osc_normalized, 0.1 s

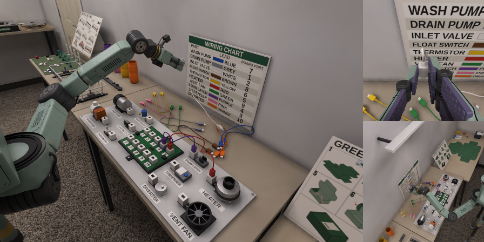R 908 245 1108, 84 -2 -54, -2 -100 1, 15. Base. Camera 269 -472 1450, 56 60 -57, 74 -67 3

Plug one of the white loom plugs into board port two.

[-0.001, -0.117, 0.074, 0.000, 0.000, 0.000, 0.99, 0.000, 0.000, 0.000]
